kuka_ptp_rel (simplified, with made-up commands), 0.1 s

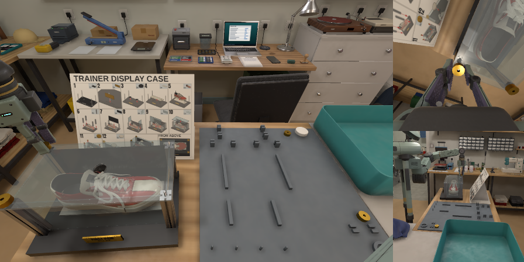R joints -66 112 78 90 67 101 -116, 718 147 191, 0 -1 -100, -100 4 0, 24. Torso joints 616. Base. Head -29 41. Camera 230 -40 533, 66 -36 -66, -48 -88 0

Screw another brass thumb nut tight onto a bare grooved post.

PTP_REL {A1 0.50, A2 -1.01, A3 -0.83, A4 -0.39, A5 1.02, A6 1.31, A7 11.69}
GRIP(15.4)
